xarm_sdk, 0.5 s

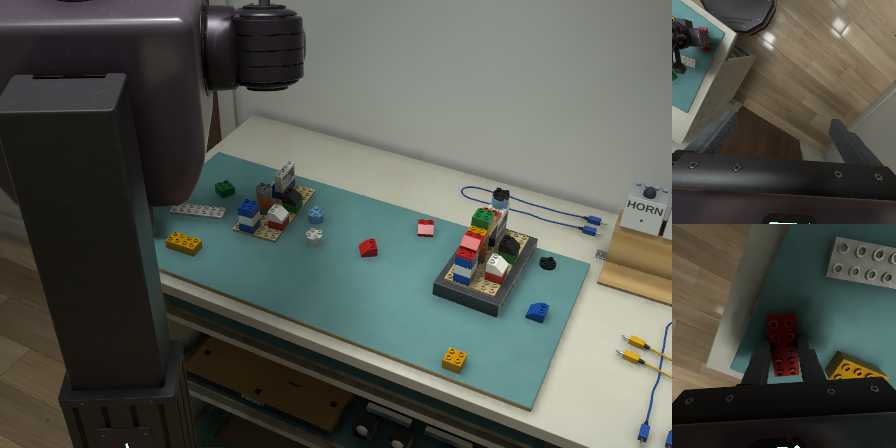R 341 50 26, 0 -1 -100, 2 -100 1, 31. L 432 354 455, 0 0 -100, 0 100 0, 110. Base. Camera -922 -262 991, 80 -5 -60, -5 -100 1
right.set_servo_cartesian([341.4, 50.3, 25.5, 179.6, 0.1, 1.2])
right.set_gripper_position(238)
left.set_servo_cartesian([432.4, 353.7, 455.2, -180.0, -0.1, 180.0])
left.set_gripper_position(850)
base.move(0.0, 0.0, 0.0)

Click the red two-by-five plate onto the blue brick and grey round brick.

right.set_servo_cartesian([348.2, 2.4, 70.1, 179.7, 0.0, -4.3])
right.set_gripper_position(0)
left.set_servo_cartesian([432.4, 353.8, 455.2, -179.9, -0.1, 180.0])
base.move(-0.1, 0.0, 0.0)
